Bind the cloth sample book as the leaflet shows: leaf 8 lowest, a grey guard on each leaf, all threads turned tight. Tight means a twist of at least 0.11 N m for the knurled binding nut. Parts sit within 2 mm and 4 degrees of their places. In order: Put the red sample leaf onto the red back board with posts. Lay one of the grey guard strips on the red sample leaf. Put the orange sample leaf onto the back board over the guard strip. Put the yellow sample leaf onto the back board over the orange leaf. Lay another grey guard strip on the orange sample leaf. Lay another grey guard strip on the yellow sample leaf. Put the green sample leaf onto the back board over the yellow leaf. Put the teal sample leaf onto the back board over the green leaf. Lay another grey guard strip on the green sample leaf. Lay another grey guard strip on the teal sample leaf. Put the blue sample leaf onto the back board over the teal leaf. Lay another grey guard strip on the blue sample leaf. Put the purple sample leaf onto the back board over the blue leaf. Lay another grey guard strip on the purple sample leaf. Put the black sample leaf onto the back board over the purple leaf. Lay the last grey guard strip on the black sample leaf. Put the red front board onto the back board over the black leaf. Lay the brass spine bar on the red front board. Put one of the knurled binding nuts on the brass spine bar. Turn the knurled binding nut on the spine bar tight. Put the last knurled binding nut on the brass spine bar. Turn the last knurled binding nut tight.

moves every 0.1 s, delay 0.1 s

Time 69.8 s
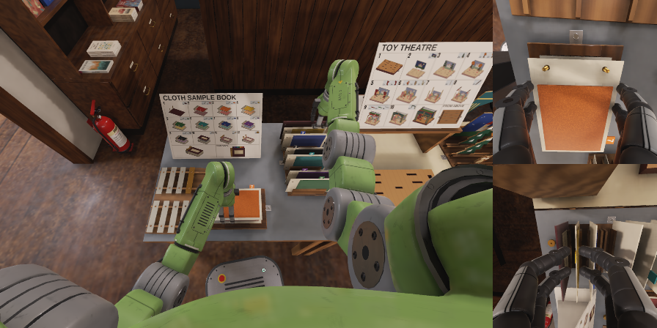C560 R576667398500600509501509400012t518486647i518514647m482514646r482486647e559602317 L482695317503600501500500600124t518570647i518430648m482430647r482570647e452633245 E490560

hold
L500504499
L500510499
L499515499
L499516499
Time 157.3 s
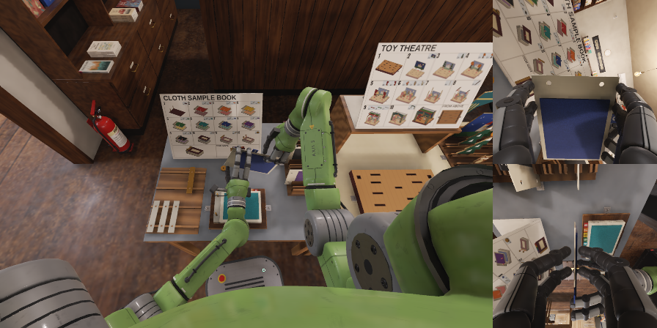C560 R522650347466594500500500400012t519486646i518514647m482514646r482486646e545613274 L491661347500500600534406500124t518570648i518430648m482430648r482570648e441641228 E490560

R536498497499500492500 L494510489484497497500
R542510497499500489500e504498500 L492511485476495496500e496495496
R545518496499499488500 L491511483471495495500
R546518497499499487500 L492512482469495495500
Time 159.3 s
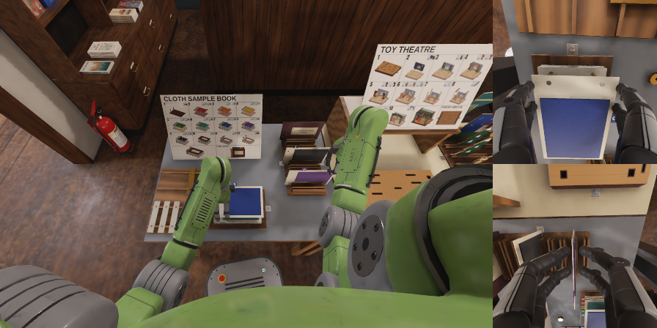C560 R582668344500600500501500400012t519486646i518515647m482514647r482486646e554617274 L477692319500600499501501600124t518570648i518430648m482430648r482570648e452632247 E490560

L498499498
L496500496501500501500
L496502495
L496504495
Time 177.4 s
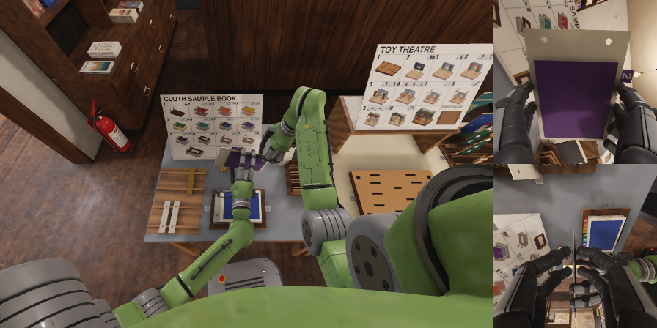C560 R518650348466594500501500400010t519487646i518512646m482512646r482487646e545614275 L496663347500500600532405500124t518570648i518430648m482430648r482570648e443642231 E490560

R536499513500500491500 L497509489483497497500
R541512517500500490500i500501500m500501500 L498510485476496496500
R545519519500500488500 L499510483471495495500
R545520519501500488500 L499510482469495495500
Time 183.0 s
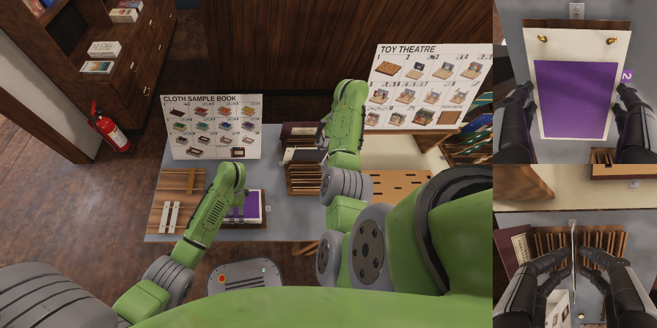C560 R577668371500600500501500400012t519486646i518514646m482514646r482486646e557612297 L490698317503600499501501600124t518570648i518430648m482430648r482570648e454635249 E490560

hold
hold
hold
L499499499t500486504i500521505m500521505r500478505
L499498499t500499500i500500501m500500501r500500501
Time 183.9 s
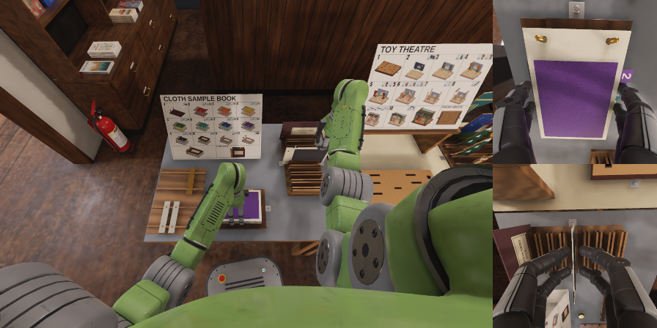C560 R577668371500600500501500400012t519486646i518514646m482514646r482486646e557612297 L490698318503600499500501600126t518573647i518427647m482427647r482572647e454635249 E490560

L499487499t500507496i500494496m500494496r500508496
L499480498i500494496m500494496r500507496
L499484499i500494497m500494497
Lr500503499
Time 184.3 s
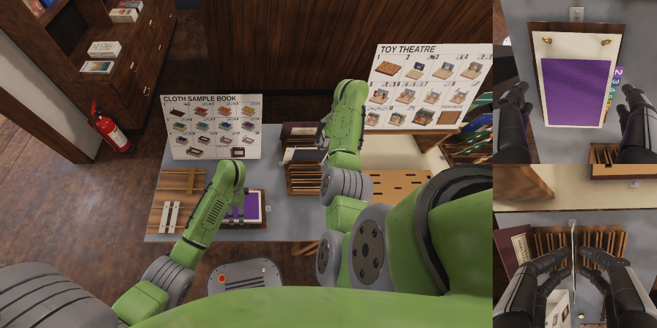C560 R577668371500600500501500400012t519486646i518514646m482514646r482486646e557612297 L490692318504600499501501600126t518580644i518421644m482421644r482579644e454634249 E490560

Lr500502499
Lt500501500
L499499499500501500500t500493503i500504502m500504502r500496502
L498495499500506500500t500487504i500509504m500509504r500490504
L495491499501514500500i500513503m500513503r500488503
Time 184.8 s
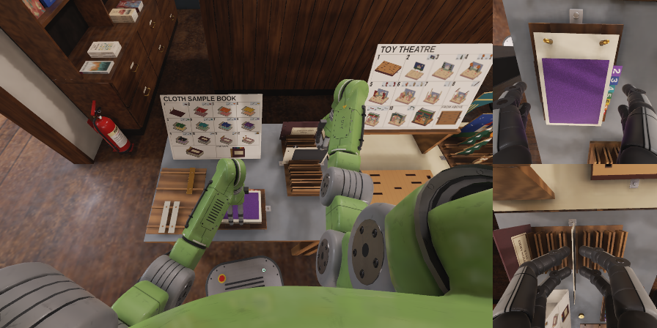C560 R577668371500600500501500400012t519486646i518514646m482514646r482486646e557612297 L490692318503600499504501600126t518574646i518423645m482423645r482577645e454634249 E490560

L484491499501523500500t500494501i500511502m500511502r500490502
L471493500501529501500i500511500m500511500r500490500
L461496501500532501500t500499500i500512500m500512500r500488500
L456498501500533501500t500496500i500512500m500512500r500488500
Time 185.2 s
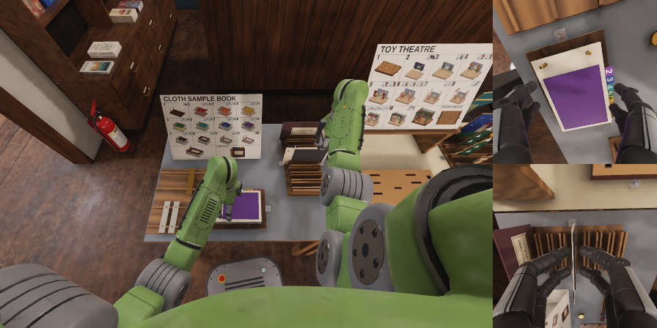C560 R577668371500600500501500400012t519486646i518514646m482514646r482486646e557612297 L480689318502600499540500592113t518567647i518439647m482439647r482562647e452632246 E490560

L454500501501533501500t500491500i500512500m500512500r500488500
L454500501501533501500t500490499i500512500m500512500r500488500
L454500500501533501500t500491499i500512500m500512500r500488500
L453502499501532501500t500491500i500512500m500512500r500488500
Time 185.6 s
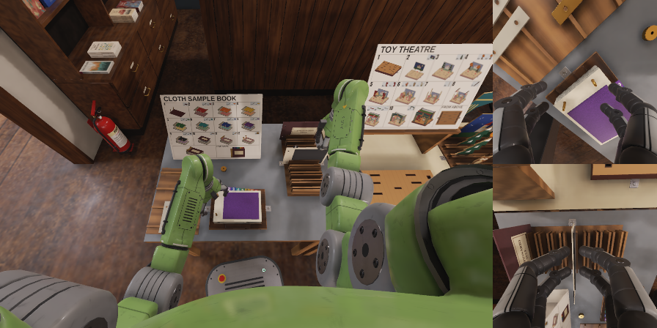C560 R577668371500600500501500400012t519486646i518514646m482514646r482486646e557612297 L462689319502600499577499563087t518556646i518453647m482453647r482547647e449630243 E490560

L452506494501528501500t500491500i500512500m500512500r500488500
L450510490501525501500t500490500i500512500m500512500r500488500
L448515485500522501500t500490500i500512500m500512500r500488500
L446517484500520502500t500490500i500512500m500512500r500488500
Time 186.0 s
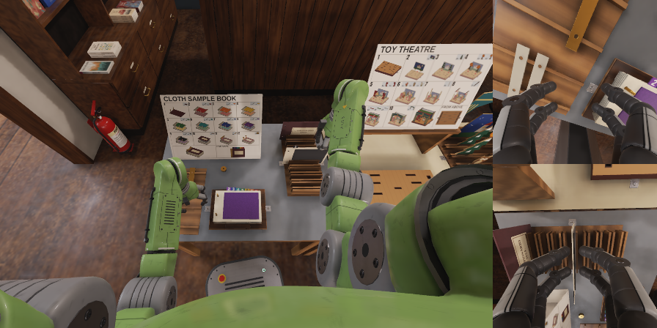C560 R577668371500600500501500400012t519486646i518514646m482514646r482486646e557612297 L441693316502600499595499531061t518544647i518467647m482467647r482533647e448629239 E490560

L446517483501520502500t500489500i500506500m500506500r500489500
L448516484501519501500t500488500i500505500m500505500r500495500
L457514486500516501500t500488500i500504500m500504500r500496500
L468511490500511501500i500501500m500501500r500499500
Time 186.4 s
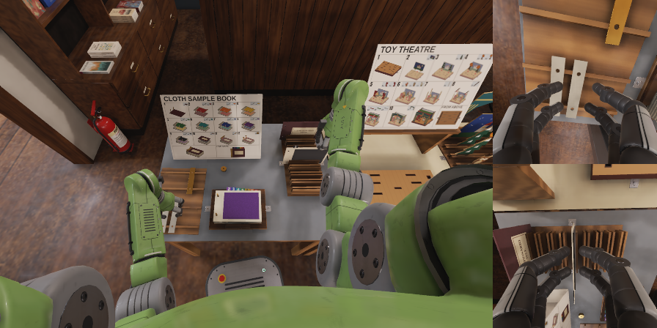C560 R577668371500600500501500400012t519486646i518514646m482514646r482486646e557612297 L421699310501600500600499506039t518530647i518475647m482475647r482524647e448630238 E490560

L483506494500506501500t500494498i500512497m500512497r500489497
Lt500498500i500501500m500501500r500499500
Lt500497499i500504499m500504499r500496499
Lt500489498i500512496m500512496r500488496
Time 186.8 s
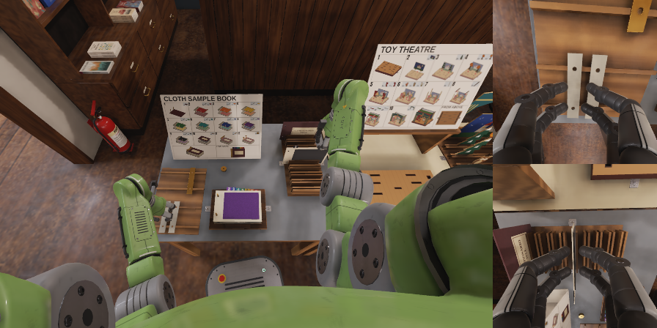C560 R577668371500600500501500400012t519486646i518514646m482514646r482486646e558612297 L417701309501600500600499501028t518524646i518480646m482480646r482519646e447630239 E490560

Lt500501501i500498501m500498501r500502501
Lt500501502i500494502m500494502r500506502
R499502499 L499501500t500504502r500510503
R500506499500501500500 L498505500501501500500
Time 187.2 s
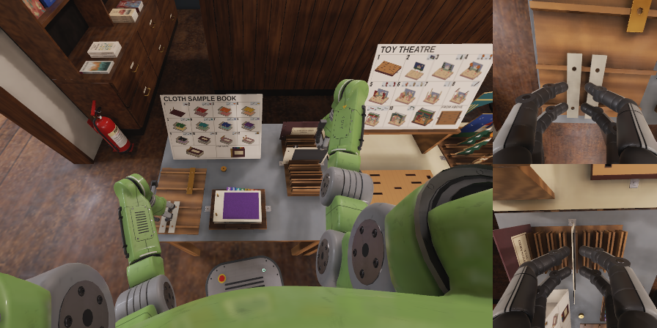C560 R577669371500600500501500400012t519486646i518514646m482514646r482486646e557612297 L417701309500600500600500501028t518522647i518479647m482479647r482520646e447630239 E490560

R500512498 L498509500
R500516498500502500500 L498511500500501500500
R500518498 L498511499
R500516499 L497509499
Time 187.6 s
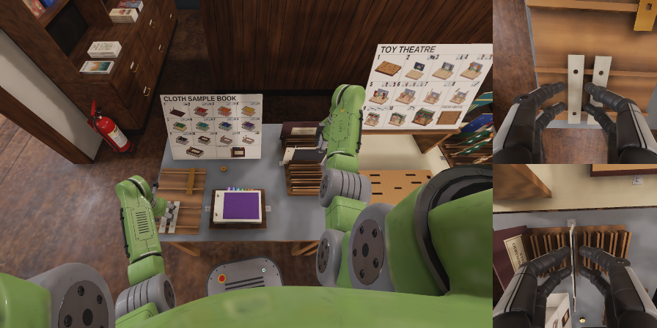C560 R577675371500600500499500400012t519486646i518514646m482514646r482486646e557615297 L416705309500600500600500499029t518522647i518478647m482478647r482522647e447631240 E490560

R500513498 L497507499
R499509499 L497504499
R499506499 L497501499
hold
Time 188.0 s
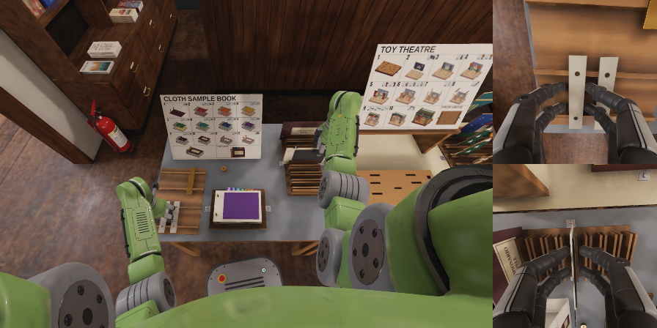C560 R577679371500600500499500400012t519486646i518514646m482514646r482486646e557616297 L415707309500600500600500499029t518522647i518478647m482478647r482523647e446632240 E490560

hold
hold
Rt500504500i500496500m500495500r500504500 Lt500494500i500505500m500505500r500494500
L499500499
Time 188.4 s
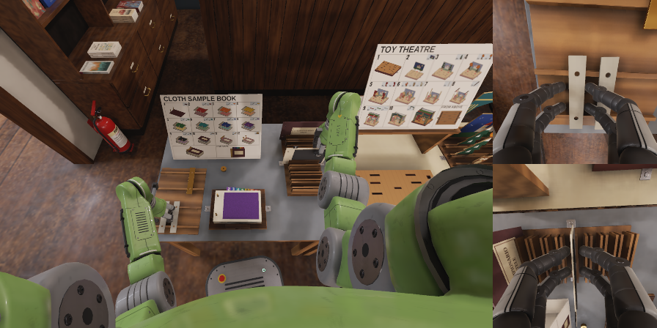C560 R577680371500600500499500400011t519487646i518514646m482514646r482487646e557616297 L414707309500600500600500499027t518521647i518478647m482478647r482523647e446631240 E490560

Rt500504500i500496500r500505500 Lt500494500i500505500m500505500
Rt500504500i500495500m500495500r500505500 Lt500499500i500501500m500505500r500494500
Rt500499500m500495500r500505500 Lt500495498i500506498m500505498r500494498
R500498498t500499500i500495500m500500499r500500499 L500499499t500490496i500514495m500513495r500487495
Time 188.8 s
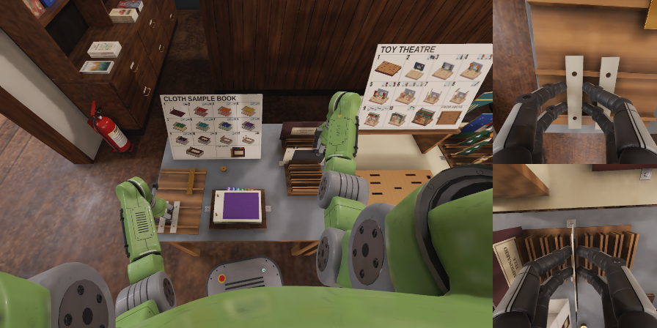C560 R577679371500600500499500400003t519490647i518509647m482509647r482491647e557616297 L414707309500600500600500499022t518518647i518480647m482482647r482519647e446631240 E490560

R500492498t500504498i500496498m500495497r500505497 L501495499t500485493i500521491m500520491r500480491
R499483499t500510496i500489494m500487494r500513494 L503488501i500521491
R496473499500500501500t500515494i500482490m500481491r500521490 L512479506t500486494r500481492
R489471499500500503500m500481491 L522472511
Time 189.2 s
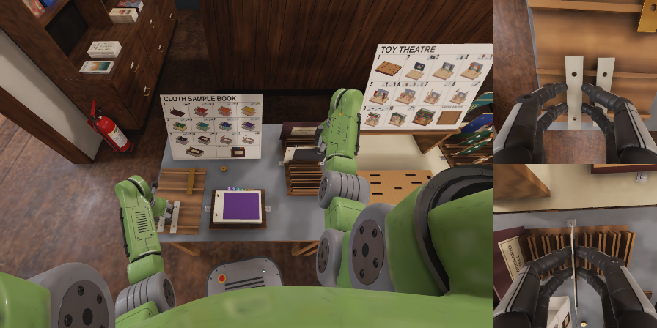C560 R577674371499600500499500400000t519491646i518507646m482508646r482492646e557614296 L417703310500600500600500499019t518516646i518482646m482483646r482517646e447630239 E490560

R474476500500500509500t500513494 L529468516
R458484500500499514500i500482490 L533469518500500500500m500520492
R448491500500499515500 L538475515
R444494501500499513500 L542484510
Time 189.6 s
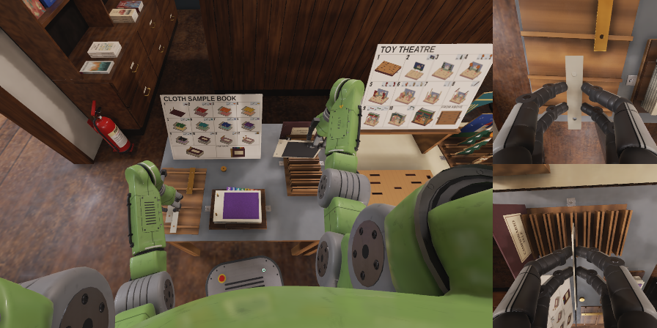C560 R562666371484599500499500400000t519492646i518507646m482508646r482492646e555613296 L430690317499600500600501499019t518516646i518482646m482483646r482517646e447628241 E490560

R442495500500499511500 L546493504
R442495499500499510500 L549498502
R447494495500500509500 L550502499
R454492488500500508500 L550503499
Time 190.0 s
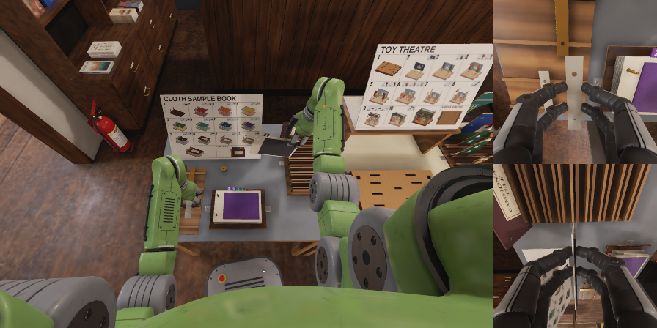C560 R539664371471596500500500400000t519492646i518507646m482508646r482492646e550615295 L450689318499600500600501499019t518516646i518482646m482483646r482517646e449628241 E490560

R470486473500500506500 L547503500
R485481460 L541503501
R496481460 L530504501
R499486468 L519504501
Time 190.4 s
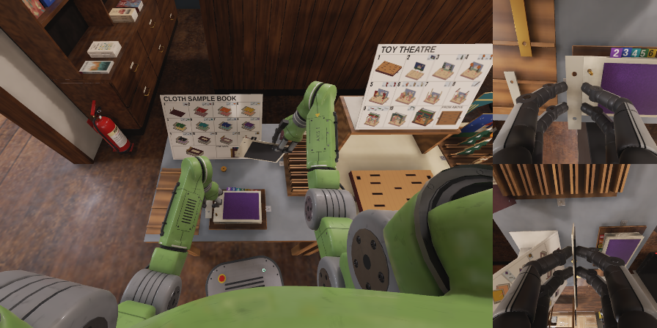C560 R530658358467594501500501400000t519492646i518507646m482508646r482492646e547617283 L467691319499600500600501499019t518516646i518482646m482483646r482517646e450629243 E490560

R500492482 L509502501
hold
hold
hold
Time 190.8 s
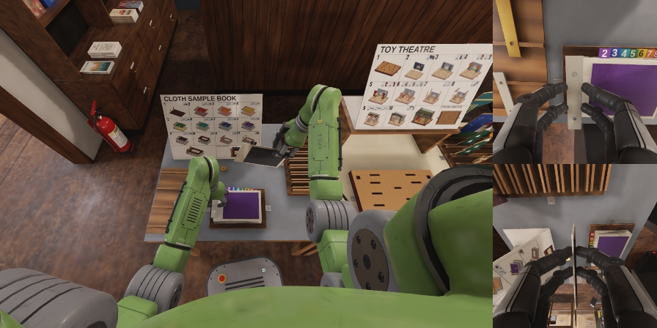C560 R530656355466594500500500400000t519492646i518507646m482508646r482492646e547617280 L469691320500600500600500499019t518516646i518482646m482483646r482517646e450630245 E490560

hold
hold
R501499497500500501500
R501500497
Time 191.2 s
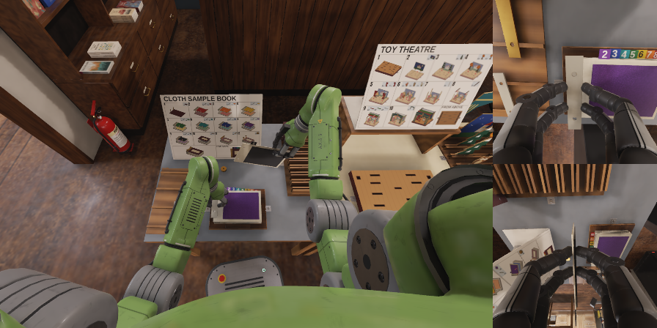C560 R530656354466594500500500400000t519492646i518507646m482508646r482492646e547617280 L469691319500600500600500499019t518516646i518482646m482483646r482517646e450630244 E490560

hold
hold
hold
hold
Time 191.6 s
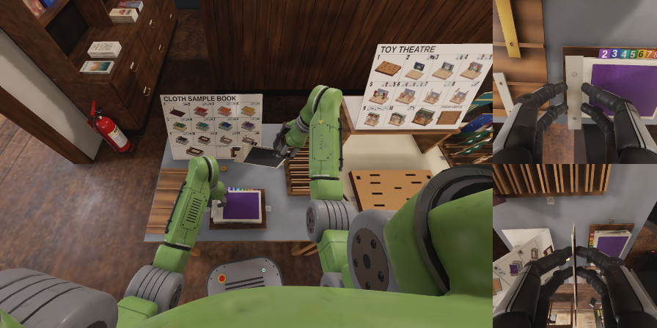C560 R530657354466594500500500400000t519492646i518507646m482508646r482492646e547617279 L469691319500600500600500499019t518516646i518482646m482483646r482517646e450630244 E490560

L501501498
L502502497500501500500
L503504496500502500500
L503506496500502500500
L502508497
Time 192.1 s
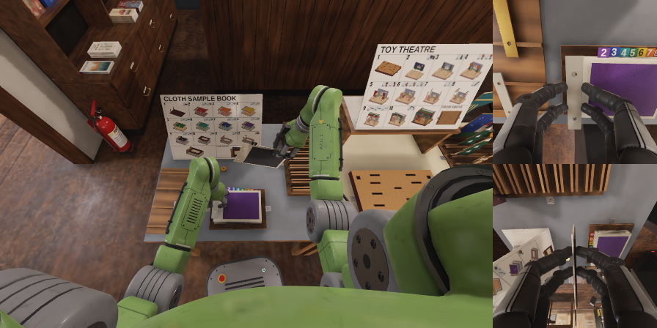C560 R530657354466594500500500400000t519492646i518507646m482508646r482492646e547617280 L470693319500600500600500498019t518516646i518482646m482483646r482517646e450630244 E490560

L501509498
Ri500483491 L500508499
L500505499
L500503499
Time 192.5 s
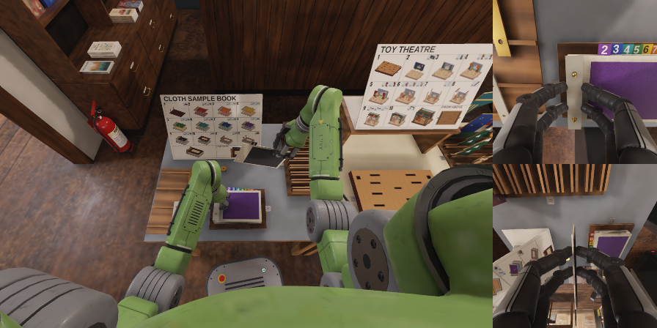C560 R530657354466594500500500400000t519492646i518507646m482508646r482492646e547617279 L470696318500600500600500497019t518516646i518482646m482483646r482517646e450631244 E490560

hold
hold
hold
L499501499
L499503499
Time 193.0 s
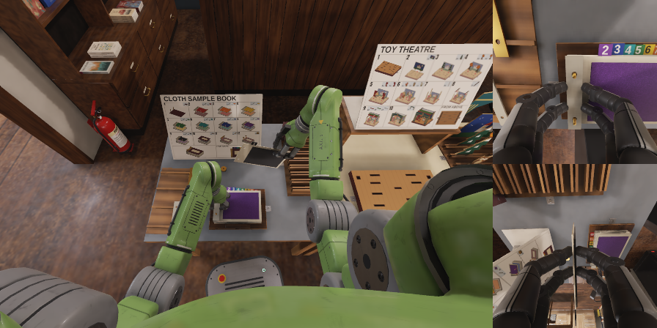C560 R530657354466594500500500400000t519492646i518507646m482508646r482492646e547617279 L470697318500600500600500497019t518516646i518482646m482483646r482517646e450631244 E490560

hold
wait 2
L500500499t500493498i500511496m500511496r500490497
L500499499t499500500i500501500m500501500r500499500
Lt500501500i500499500m500499500r500501500
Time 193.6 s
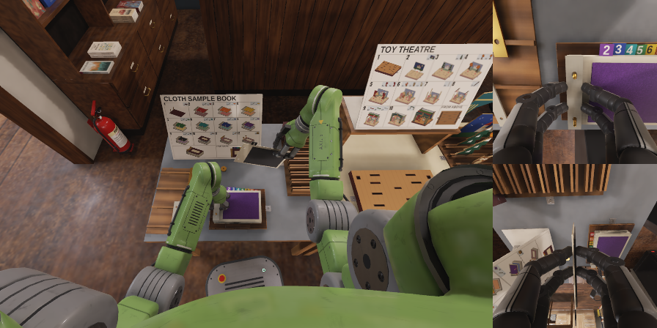C560 R530657354466594500500500400000t519492646i518507646m482508646r482492646e547617280 L470697318500600500600500497019t518516646i518481646m482482646r482517646e450631244 E490560

Lt500501500i500499500m500499500r500501500
L500498499t500502500i500498500m500498500r500502500
R499499498 L500496499t500503500i500498500m500498500r500503500
R495498496 L500491499t500509500i500492500m500492500r500509500
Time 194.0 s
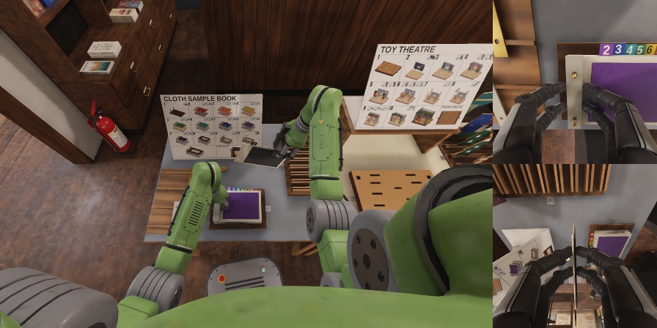C560 R530657354466594500500500400000t519492646i518507646m482508646r482492646e547617279 L470697318500600500600500497024t518519647i518479647m482480647r482520647e450631244 E490560

R489498494 L501485499502499500500t500514500i500487500m500487500r500513500
R478497488 L504480501507495501500t500517500i500483500m500483500r500517500
R470496483 L507477503514491502500t500517500i500482500m500482500r500518500
R470496482 L510480503520486503500t500517500i500481500m500481500r500519500
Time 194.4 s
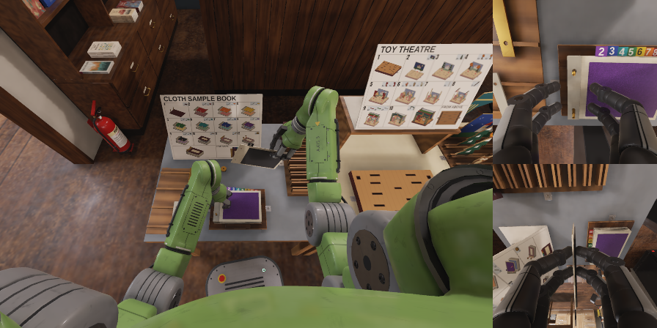C560 R524656351466594500500500400000t519492646i518507646m482508646r482492646e545618276 L471691319499600506600501502055t518535647i518465647m482466647r482534647e449630239 E490560

R477497486t500513493i500483492 L513483504524483503500t500518500i500481500m500481500r500519500
R487499492 L515485506526482502500t500518500i500481500m500481500r500519500
L515485507527483499500t501518499i500482499m500482499r500518499
L515486507528485495500t501517499i500482499m500482499r500518499
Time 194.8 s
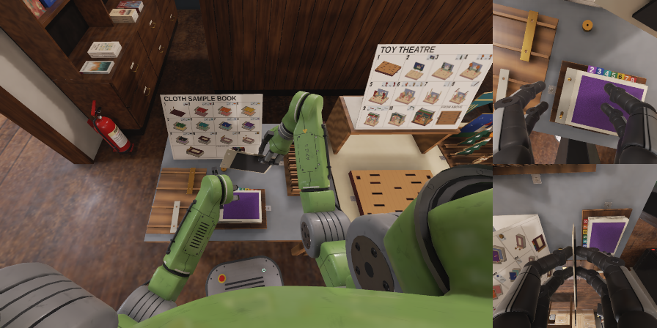C560 R516655347466594500500500400000t519492646i518508646m482508646r482492646e544619274 L477683323490592538597500525101t518558647i518441647m482442647r482558647e445633231 E490560

L515486506528487493500t500516498i500482496m500482497r500518497
L514486506528488490500t500514496i500486496m500485496r500515496
L513486506528488488500
L513487506527490485500r500504498
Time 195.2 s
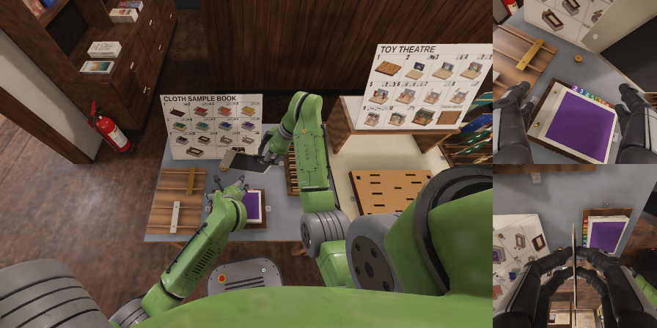C560 R516655347466594500500500400000t519492646i518508646m482508646r482492646e544619274 L482677326489572568589477539126t518578644i518421644m482422644r482579644e438635225 E490560

L513487506526492482500t500502499i500499499
L512488506525493481500
L513488507525494480500
L513489507524495479500
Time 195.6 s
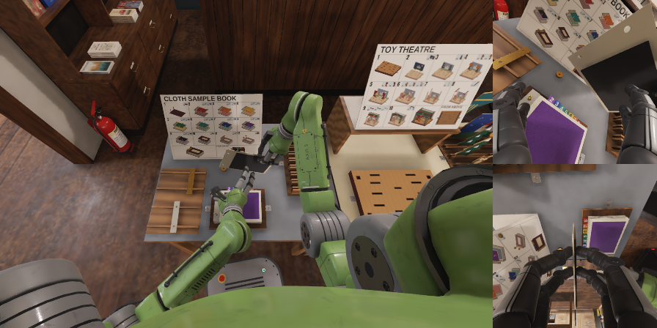C560 R516655347466594500500500400000t519492646i518508646m482508646r482492646e544619274 L488671330494546589575443534126t519582642i518419643m482419643r482581643e433637224 E490560

L512489506523496477500
L511488506523498476500
L511489506522498477500
L510491505518499481500
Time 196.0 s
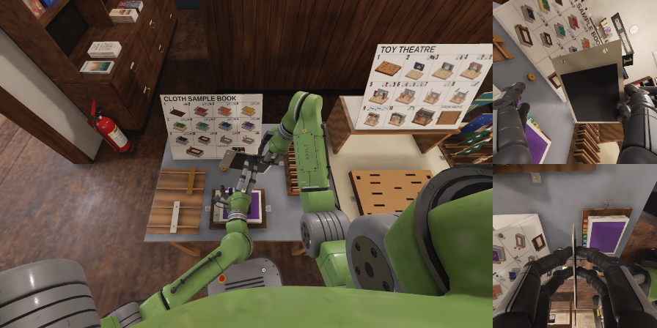C560 R516655347466594500500500400000t519492646i518508646m482508646r482492646e544619274 L493665333500516599550414514126t519581642i518419642m482419643r482581643e434640226 E490560

R500499499 L508493503513499486500
L504496501508499492500
hold
hold
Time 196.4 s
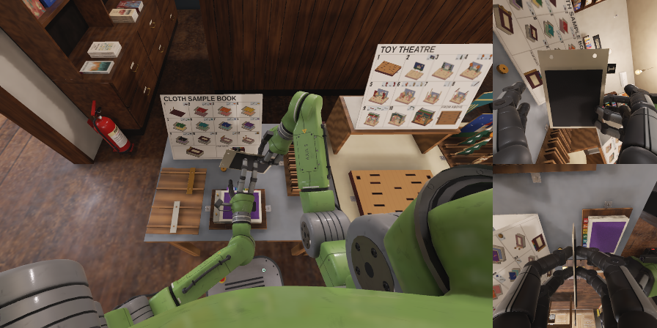C560 R516655347466594500500500400000t519492646i518508646m482508646r482492646e544619274 L496663335499500600534406500126t519581642i518419642m482419643r482581643e437642228 E490560

hold
hold
R500499499
R500499500
R500499501
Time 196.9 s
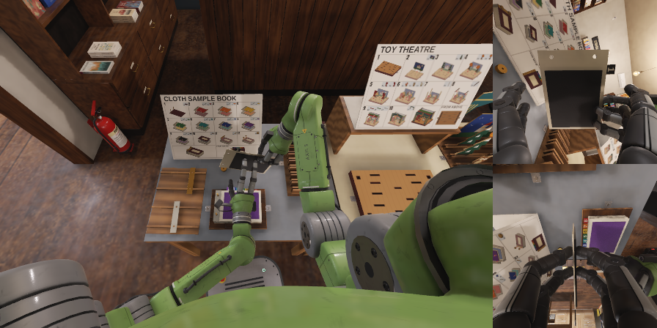C560 R516655347466594500500500400000t519492646i518508646m482508646r482492646e544619274 L496663335499500600534406500126t519581642i518419642m482419643r482581643e437642228 E490560

hold
hold
hold
L500500505
L500500512500501499500
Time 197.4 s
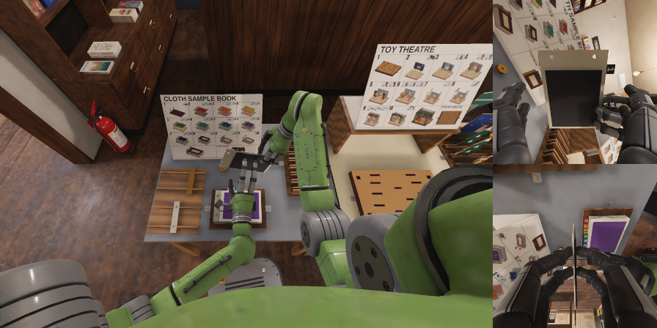C560 R516655347466594500500500400000t519492646i518508646m482508646r482492646e544619274 L496663335499500600534406500126t519581642i518419642m482419643r482581643e437642228 E490560

L500501520500501498500
L500501524500501498500
L501501522
L501500515500500499500
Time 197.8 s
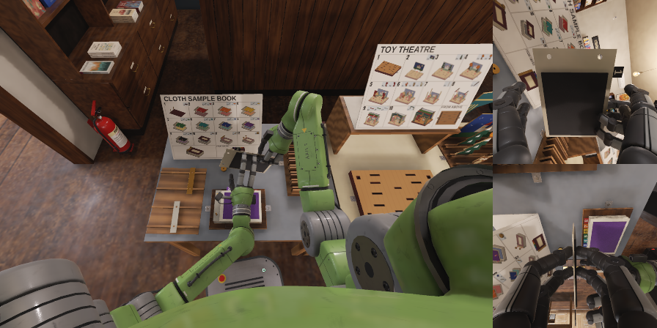C560 R516655348466594500500500400000t519492646i518508646m482508646r482492646e544619274 L496663344500499600532405499126t519581642i518419642m482419643r482581643e442642231 E490560

L500499507
hold
hold
hold
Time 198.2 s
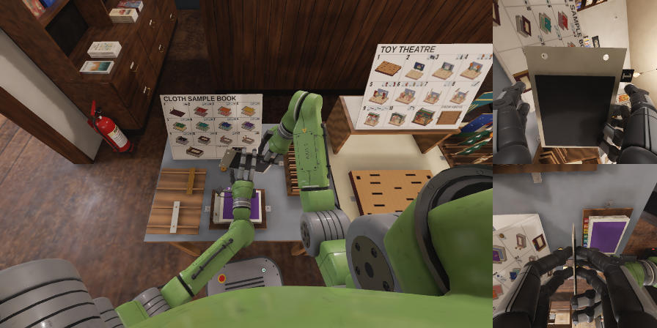C560 R516655347466594500500500400000t519492646i518508646m482508646r482492646e544619274 L496663347500499600531405499126t519581642i518419642m482419643r482581643e443643232 E490560

L500500499t500496503i500502502m500505503r500497502
Lt500490504i500508504m500510504r500491504
Lt500487504i500512504m500512503r500487504
Li500509503m500506502
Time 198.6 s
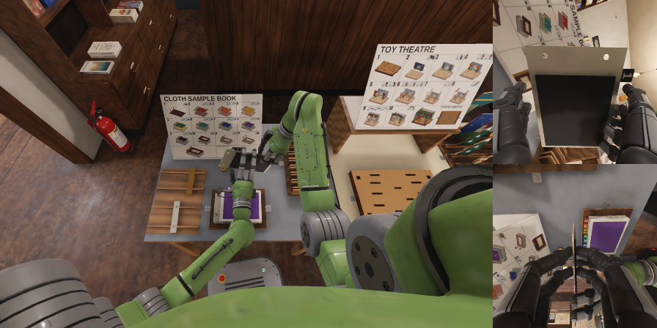C560 R516655347466594500500500400000t519492646i518508646m482508646r482492646e544619274 L496663347500500600531405499126t519575646i518423645m482425646r482576645e443643232 E490560

Lt500497500i500503501r500497501
Lt500504499i500510503m500511503r500491503
Lt500492503i500528506m500529506r500474506
Lt500479505i500543505m500544504r500457504
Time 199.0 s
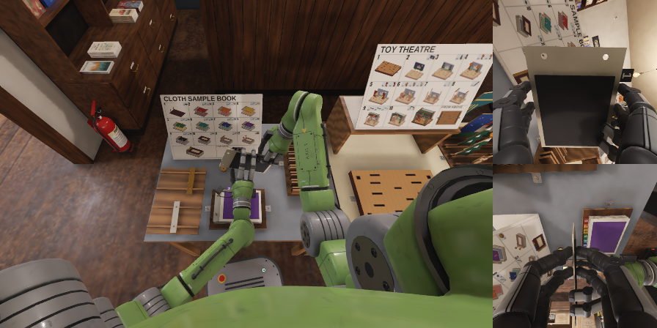C560 R516655347466594500500500400000t519492646i518508646m482508646r482492646e544619274 L496663347500500600531405500126t519573646i518429647m482430647r482572646e443643232 E490560

Lt500474505i500544503m500545502r500451503
Li500542503m500544502r500450503
Lm500543503r500451504
Lt500476505i500540503m500542503r500453504
Lt500477505i500539504m500540503r500454504
Lt500478504i500537503m500539503r500455504
Li500536503m500538503r500456504
Li500535504m500537504r500457505
L501498499t500479505m500536504r500458505
Lt500480505i500534504m500535504r500459505
hold
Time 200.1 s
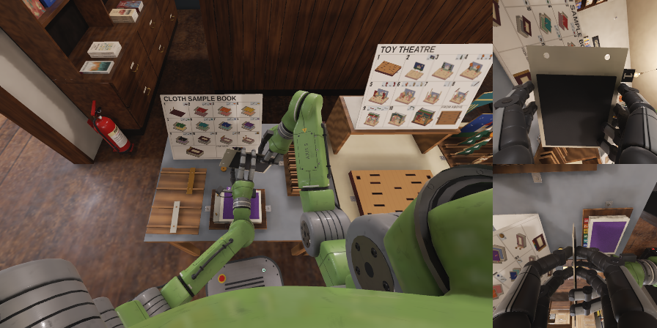C560 R516655347466594500500500400000t519492646i518508646m482507646r482492646e544619274 L496663347500500600532405500125t519572647i518431647m482431647r482571646e443643232 E490560

hold
R499499498t500507497i500491496m500490496r500510496 Lt500479504i500535504m500537504r500457504
Rt500499500i500499500m500499500r500501500 L500498499t500478504i500536504m500538503r500456504
Ri500501500m500501500r500499500
Rt500499500i500501500m500502500r500499500
R499499499t500498500i500502500m500502500r500499500
R500498499t500497500i500502500m500503500r500498500
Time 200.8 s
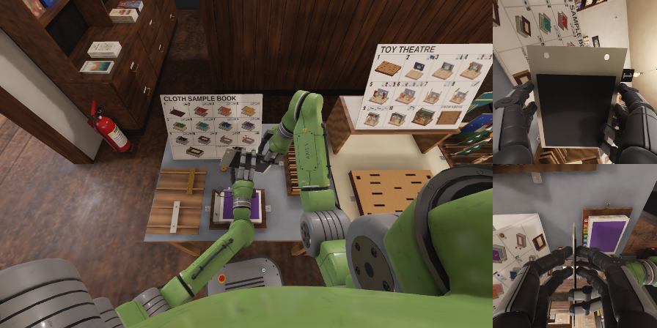C560 R516655347465594500500500400004t519490646i518510647m482510646r482490647e544619274 L496663347500499600532405499124t519571647i518431647m482431647r482571646e443643232 E490560

R503490499i500503499r500497499 L499501499t500480504i500535504m500537504r500457504
R508482500m500502500 L498503498
R515479506502500498500t500499500i500502500m500502500r500498500 L497506497497500499500
R521483514503500496500t500499500m500502500 L496508494492499498500i500534504m500536504r500458504
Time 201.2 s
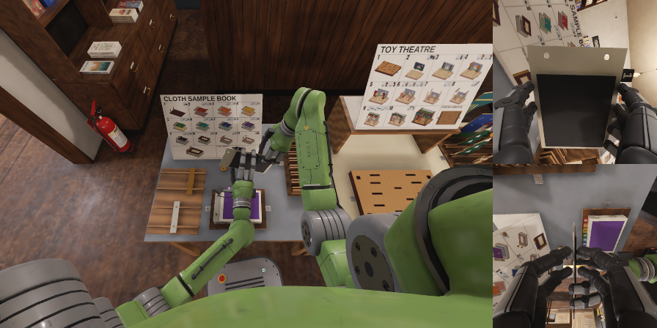C560 R518650348466594500500500400009t519488646i518513646m482512646r482487646e544616275 L496664347500500600531405500124t519571647i518431647m482431647r482571646e443643231 E490560

R527495524504501494500t500499500 L495509489483497497500
R531507532506501492500t500499500r500499500 L495509485475496496500
R532514535507501491500i500501500 L496510483471495496500
R532515535507501491500 L496510482470495495500
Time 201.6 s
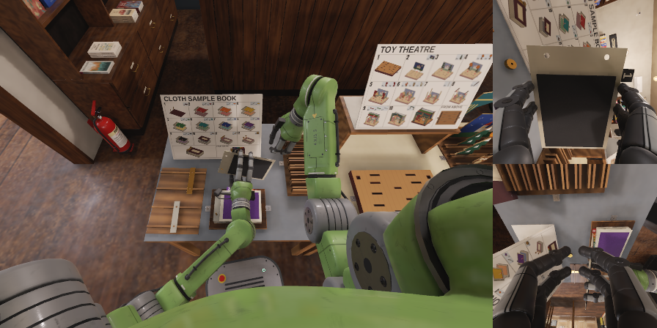C560 R530650359474596506500507400011t519487646i518514646m482514646r482486646e546615283 L494669342497526597526407526124t518571647i518431647m482431647r482571646e441640229 E490560

R533515535507502491500 L496510481469495495500
R533514536508502490500 L495510482468495495500
R533515535508502490500 L495510482468495495500i500533504
R532515535508501491500 L494511483469495495500
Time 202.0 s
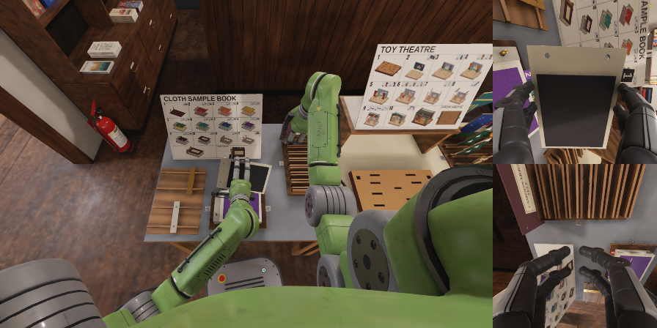C560 R544656374487598515500515401012t519486646i518514646m482514646r482486646e548616291 L492674335494564576518426564124t518571647i518431647m482431647r482571646e444638231 E490560

R532515536508501491500 L494512484470495496500
R532514536507501492500 L494515485471495496500
R533513536506501494500 L494517486472495496500
R535511535504501496500 L494520486474495496500
